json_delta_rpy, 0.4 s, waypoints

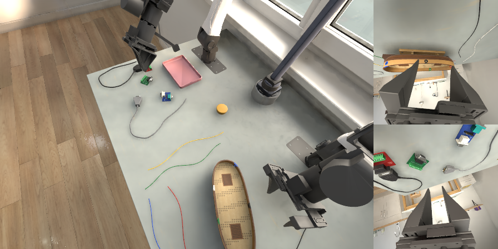R 372 -311 91, 65 16 -74, -3 98 19, 29. L 309 306 96, 59 -4 -81, 38 89 23, 75. Camera 526 207 558, -29 -41 -87, -84 55 2

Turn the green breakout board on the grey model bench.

{"right": {"position": {"x": 11.6, "y": -18.7, "z": -31.2}, "rotation": {"roll": -8.2, "pitch": 1.3, "yaw": 25.8}}}
